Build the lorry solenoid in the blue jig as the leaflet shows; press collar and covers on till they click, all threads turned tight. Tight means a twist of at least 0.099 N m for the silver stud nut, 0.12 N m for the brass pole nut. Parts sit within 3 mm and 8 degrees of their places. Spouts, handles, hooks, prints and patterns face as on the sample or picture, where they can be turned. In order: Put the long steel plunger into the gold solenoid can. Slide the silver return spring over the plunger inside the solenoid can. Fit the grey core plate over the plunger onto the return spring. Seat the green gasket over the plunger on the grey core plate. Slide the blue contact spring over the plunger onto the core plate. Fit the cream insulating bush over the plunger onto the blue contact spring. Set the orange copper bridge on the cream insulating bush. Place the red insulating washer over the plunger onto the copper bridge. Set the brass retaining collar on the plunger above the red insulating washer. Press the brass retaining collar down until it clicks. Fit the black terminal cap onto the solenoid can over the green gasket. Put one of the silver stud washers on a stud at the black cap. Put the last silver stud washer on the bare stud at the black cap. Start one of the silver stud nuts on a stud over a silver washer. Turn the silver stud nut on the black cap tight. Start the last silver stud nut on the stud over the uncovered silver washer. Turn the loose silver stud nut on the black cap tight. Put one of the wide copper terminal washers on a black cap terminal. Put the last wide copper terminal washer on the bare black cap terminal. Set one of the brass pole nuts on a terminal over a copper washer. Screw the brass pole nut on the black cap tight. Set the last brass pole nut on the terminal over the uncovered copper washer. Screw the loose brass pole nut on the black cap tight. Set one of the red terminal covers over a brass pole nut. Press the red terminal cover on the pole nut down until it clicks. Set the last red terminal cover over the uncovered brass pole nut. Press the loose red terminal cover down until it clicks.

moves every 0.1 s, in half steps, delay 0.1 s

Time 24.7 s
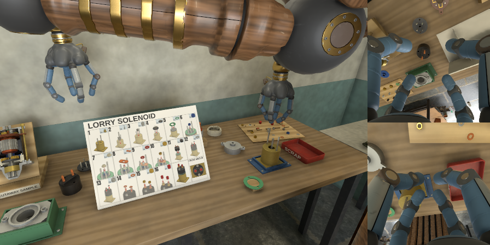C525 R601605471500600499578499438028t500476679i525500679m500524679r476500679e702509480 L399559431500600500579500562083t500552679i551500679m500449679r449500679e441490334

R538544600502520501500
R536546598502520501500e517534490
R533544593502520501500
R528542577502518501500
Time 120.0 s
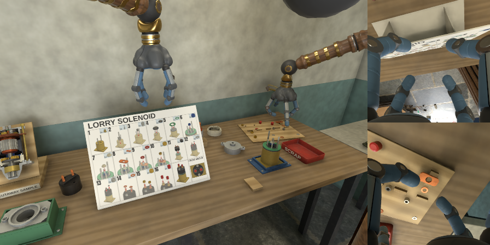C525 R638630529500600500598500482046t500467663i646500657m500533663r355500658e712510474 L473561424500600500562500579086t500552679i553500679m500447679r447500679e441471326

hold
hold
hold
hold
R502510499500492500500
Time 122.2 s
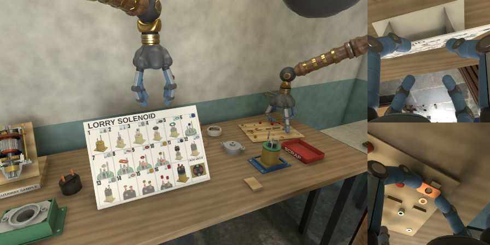C525 R638639528500600500599500489037t500472663i646500658m500529663r355500658e709515473 L473561424500600500562500579086t500552679i553500679m500447679r447500679e441471326

Ri492500506m500494497r508500506
R502494499i492500506r508500506
R502488499i492500506r508500506
R502478499i492500505r508500505
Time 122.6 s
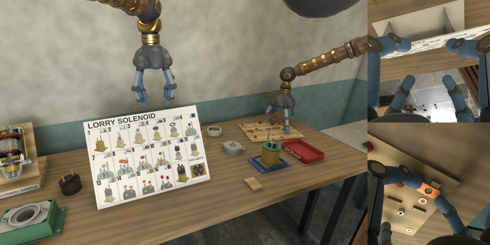C525 R638638528500600500599500489037t500472663i636500665m500528663r364500665e710515473 L473561424500600500562500579086t500552679i553500679m500447679r447500679e441471326

R501472498i492500505r508500505
R501466498i492500505r508500505
R502466499i492500505r507500504
R502478501
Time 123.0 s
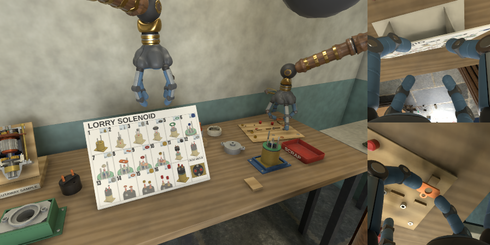C525 R638632528500600500599500489037t500472663i626500672m500528663r374500672e712510474 L473561424500600500562500579086t500552679i553500679m500447679r447500679e441471326

hold
Ri498500501r502500501
hold
R503496497
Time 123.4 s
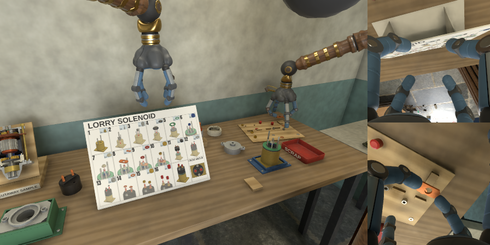C525 R638631529500600500599500489037t500472663i622500675m500528663r378500674e712510474 L473561424500600500562500579086t500552679i553500679m500447679r447500679e441471326

R502480494
R499462487
R491452466500498500500
R482450439500496500500
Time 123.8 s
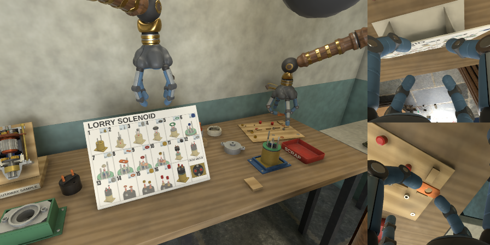C525 R637624525500600500599500489037t500472663i621500675m500528663r379500674e714505474 L473561424500600500562500579086t500552679i553500679m500447679r447500679e441471326

R477454414500494500500
R473460399498494499500e516482494
R469466391498492499500
R466472388498492499500 L502498499
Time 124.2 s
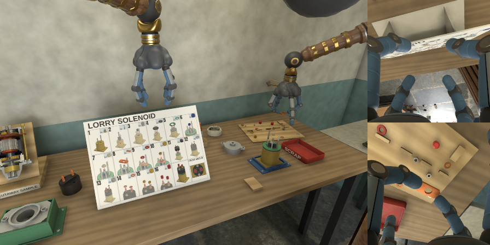C525 R631615504500600501600500494037t500472663i621500675m500528663r379500674e719499472 L473561424500600500562500579086t500552679i553500679m500447679r447500679e441471326

R461474389498494499500
R459474390498494499500
R455474391498492501500
R450474394498492501500
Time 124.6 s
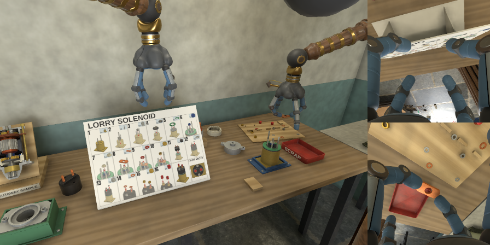C525 R621609481500600501600500500037t500472663i621500675m500528663r379500674e717497474 L473561424500600500562500579086t500552679i553500679m500447679r447500679e441471326

R445474397498494499500
R440474399498494499500
R435474402498492499500e432520526
R432474405500492500500
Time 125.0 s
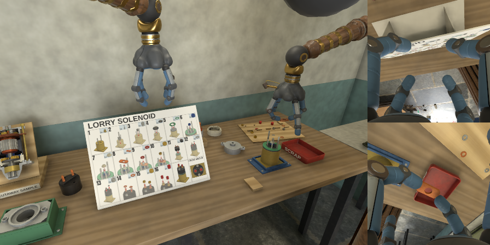C525 R608604459500600500600500505037t500472663i621500675m500528663r379500674e704500479 L473561424500600500562500579086t500552679i553500679m500447679r447500679e441471326

R431478407500492500500
R434482410498494501500
R443490423498494501500
R456498437
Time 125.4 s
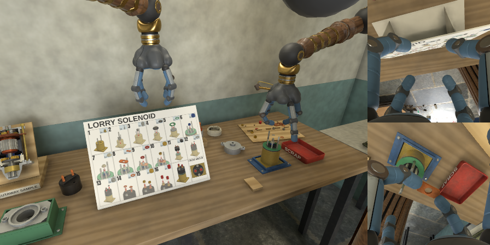C525 R593600440500600500600500510037t500472663i621500675m500528663r379500674e684504483 L473561424500600500562500579086t500552679i553500679m500447679r447500679e441471326

R474512459
R490522483
R500516494
R502504499
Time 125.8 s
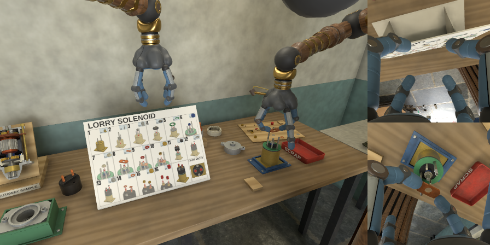C525 R589604434500600500599500510037t500472663i621500675m500528663r379500674e678508483 L473561424500600500562500579086t500552679i553500679m500447679r447500679e441471326

hold
hold
hold
hold
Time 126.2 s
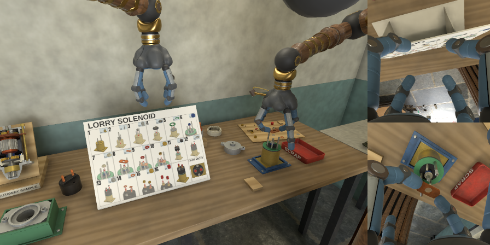C525 R589603435500600500599500510037t500472663i621500675m500528663r379500674e678508483 L473561424500600500562500579086t500552679i553500679m500447679r447500679e441471326

hold
hold
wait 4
R502512499500498500500
R502524499
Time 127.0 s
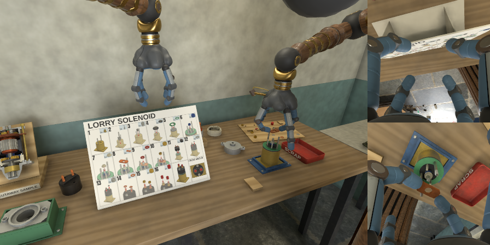C525 R589604435500600500599500511037t500472663i621500675m500528663r379500674e678509483 L473561424500600500562500579086t500552679i553500679m500447679r447500679e441471326

R502528499
R503526497
R503520497
R502512499
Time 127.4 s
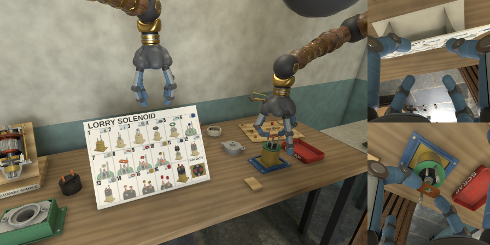C525 R589610435500600499599500511037t500472663i621500675m500528663r379500674e677512483 L473561424500600500562500579086t500552679i553500679m500447679r447500679e441471326

R502508499
R502506499
R502504499
R502504499
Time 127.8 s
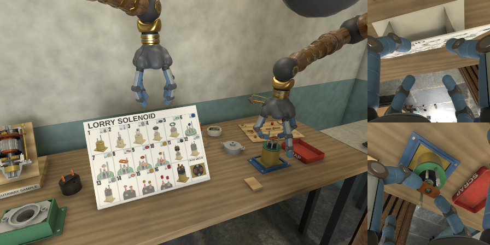C525 R589612435500600500599500511037t500472663i621500675m500528663r379500674e677513482 L473561424500600500562500579086t500552679i553500679m500447679r447500679e441471326

R502506499
R502506499
R502508499
R502508499
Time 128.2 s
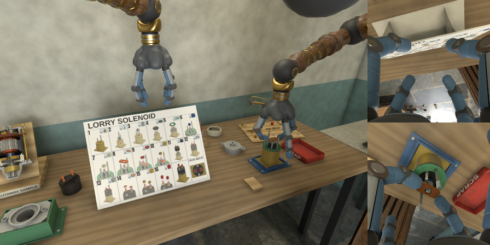C525 R589614435500600500599500511037t500472663i621500675m500528663r379500674e677514482 L473561424500600500562500579086t500552679i553500679m500447679r447500679e441471326

R502506499
R502504499t500503499m501493496
R502504499
R503504497
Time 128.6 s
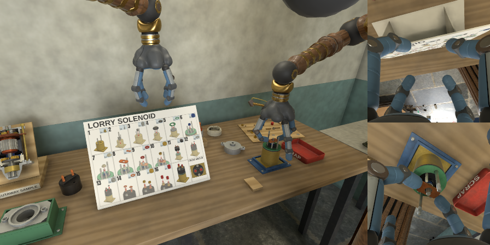C525 R589615435500600500599500511037t500471663i621500675m501528663r379500674e677515482 L473561424500600500562500579086t500552679i553500679m500447679r447500679e441471326

R503506497
R502506499
Rm499495497
hold
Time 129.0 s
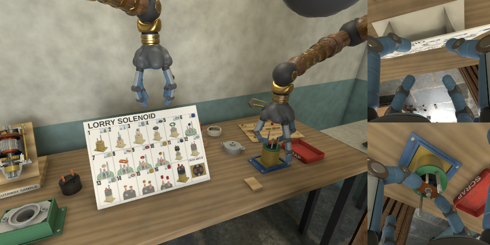C525 R589616434500600500599500511037t500471663i621500675m501528662r379500674e677515482 L473561423500600500562500579086t500552679i553500679m500447679r447500679e441471326

hold
R502498499
hold
hold
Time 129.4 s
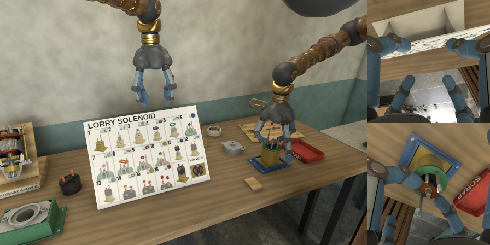C525 R589616434500600500599500511037t500471663i621500675m500528662r379500674e677515482 L473561424500600500562500579086t500552679i553500679m500447679r447500679e441471326

R502500499
Rt500502499m500497499
Rt500501500m500499500
Rt500499500m500501500
Rt500498500m500502500
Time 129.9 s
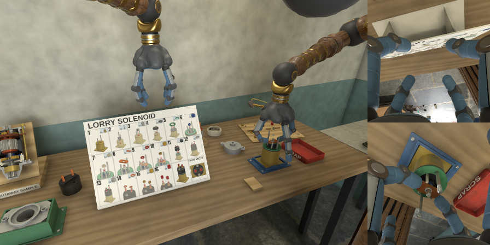C525 R589616434500600500599500511037t500471663i621500675m500528663r379500674e677515482 L473561424500600500562500579086t500552679i553500679m500447679r447500679e441471326

Rt500497500m500503500
Rt500496500i503500498m500504500r497500498
Ri513500492r487500492
Ri516500490m500503500r484500490
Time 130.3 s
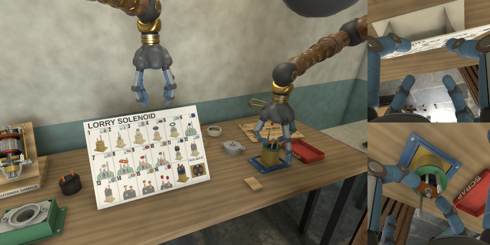C525 R589616434500600500599500511045t500467663i625500673m500531662r375500672e677515482 L473561424500600500562500579086t500552679i553500679m500447679r447500679e441471326

Ri518500488r485500490
Ri513500490r489500492
R502492499i508500493r491500493
R502478499i505500496r493500495
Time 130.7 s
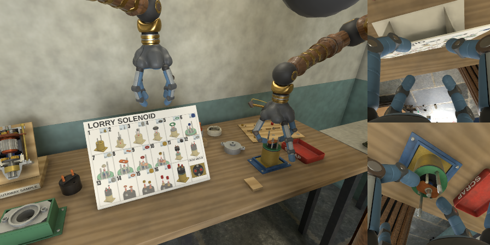C525 R589615434500600500599500511047t500467663i643500660m500533663r359500661e677515482 L473561424500600500562500579086t500552679i553500679m500447679r447500679e441471326

R502458499
R502434499
R513426514t500504499m500496500
R539444547500498500500t500509499m500495500
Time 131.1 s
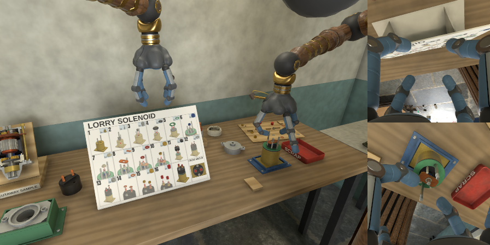C525 R590603436500600500599500511046t500467663i646500658m500533663r354500658e679507484 L473561424500600500562500579086t500552679i553500679m500447679r447500679e441471326

R561474576
R574508590m500495500
R573532594500500500500m500495500
R563542597m500498500
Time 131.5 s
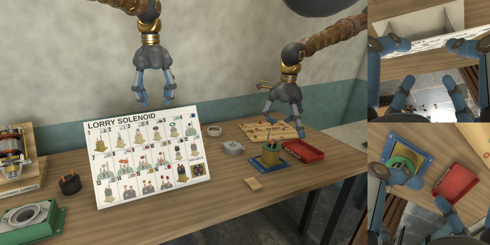C525 R604603454500600499599500512031t500476662i646500658m500527663r354500658e699499481 L474561424500600500562500579086t500552679i553500679m500447679r447500679e441471326

R550546602500498500500t500503499i499500501m500497498
R531548609t500500501i500500499m500499500e526510489
R511548613502498499500t500501499i499500500m500497498e499520498
R491546612t500503498i497500503m500493497r503500503
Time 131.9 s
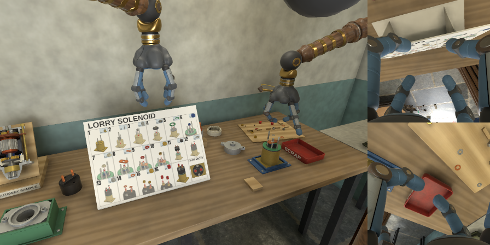C525 R611614478500600499599500514028t500477662i643500660m500524662r354500658e706501478 L473561423500600500562500579086t500552679i553500679m500447679r447500679e441471326

R475546609t500499500i503500497m500499501r500500499
R463546606t500499501i504500497m500501502
R460544597502498501500i504500496r497500497
R464542581r497500497
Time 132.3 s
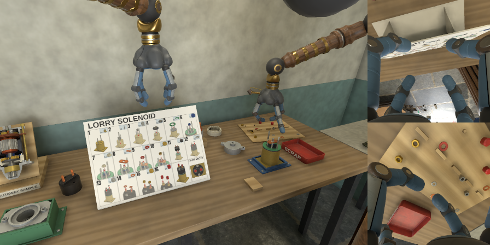C525 R604624501501600498599499515027t500477662i645500659m500523662r359500662e694507481 L473561424500600500562500579086t500552679i553500679m500447679r447500679e441471326

R474540561r497500497
R484536535r497500497
R492526514r497500497
R498512501r497500497
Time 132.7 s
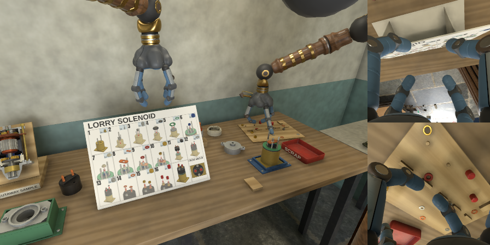C525 R600632511501600499599499515027t500477662i646500657m500523663r360500663e687512481 L473561424500600500562500579086t500552679i553500679m500447679r447500679e441471326

hold
Rr493500494
hold
hold
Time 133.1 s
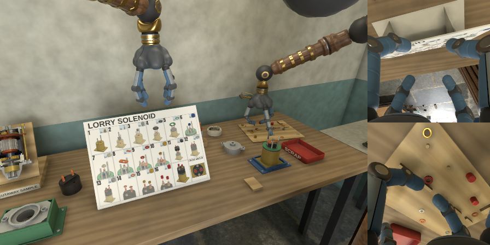C525 R599632511501600500599500515027t500477663i646500657m500523663r357500660e687512481 L473561424500600500562500579086t500552679i553500679m500447679r447500679e441471326

hold
hold
hold
R502510499501498502500
R502522501502496501500
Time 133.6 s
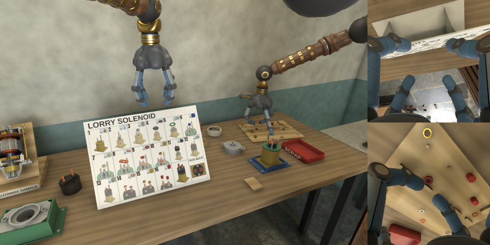C525 R599633511500600500599500515027t500477663i646500657m500523663r354500657e687513481 L473561424500600500562500579086t500552679i553500679m500447679r447500679e441471326

R502530499500496500500
R501530498
R501524498
R502514499
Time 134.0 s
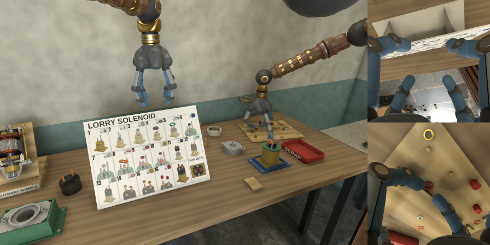C525 R599639511500600500598500517027t500477663i646500657m500523663r354500657e685517480 L473561424500600500562500579086t500552679i553500679m500447679r447500679e441471326

R502508499
R502506499
hold
hold
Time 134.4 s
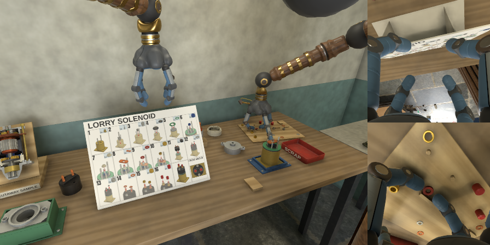C525 R599641511500600500599500517027t500477662i646500657m500523663r354500657e684517480 L473561424500600500562500579086t500552679i553500679m500447679r447500679e441471326

Rt500502500m500498500
Rt500504500m500495500
Rt500504500
Rt500504500m500495500
Rt500504500m500495500
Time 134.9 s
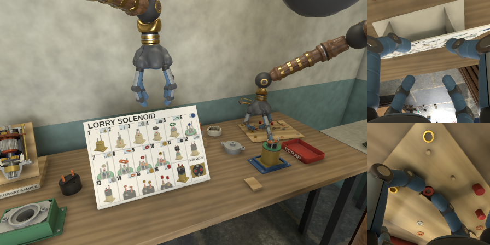C525 R599641511500600500599500517019t500480662i646500657m500519662r354500657e684518480 L473561424500600500562500579086t500552679i553500679m500447679r447500679e441471326

Rt500504500
Rt500504500m500495500
Rt500499500m500499500
Rt500501498i497500503m500496497r502500502
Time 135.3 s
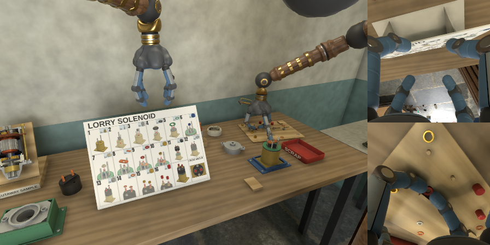C525 R599641511500600500598500517012t500484663i646500657m500516663r354500657e684517480 L473561424500600500562500579086t500552679i553500679m500447679r447500679e441471326

Rt500502498i493500506m500495496r506500506
R502498499t500504498i492500506r509500508
R502494499i492500506r509500507
R502488499i492500506r508500506
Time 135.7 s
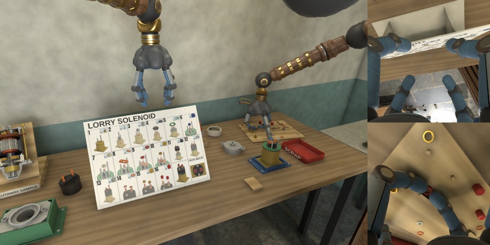C525 R599641511500600500598500517012t500483663i639500663m500515662r360500663e684517480 L473561424500600500562500579086t500552679i553500679m500447679r447500679e441471326

R502478499i492500505r507500505
R502472499i492500505r508500505
R502466499i492500505
R502466499i493500504r506500503
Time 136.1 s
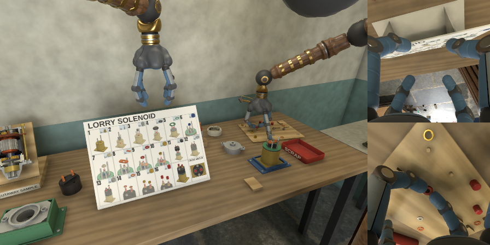C525 R600636511500600500598500517012t500483663i630500669m500515663r370500670e686514481 L473561424500600500562500579086t500552679i553500679m500447679r447500679e441471326

R501478498i494500504r506500503
Ri495500503r506500503
hold
hold
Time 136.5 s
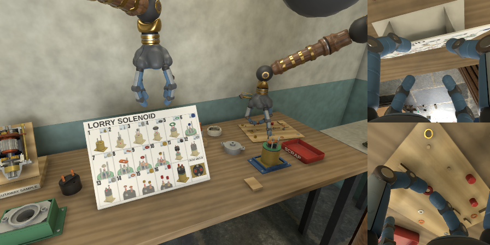C525 R599633511500600500599500517012t500483663i623500674m500515663r377500673e687512481 L473561424500600500562500579086t500552679i553500679m500447679r447500679e441471326

R504480495
R504460487500498500500
R504448466
R503446438500496500500e523474500
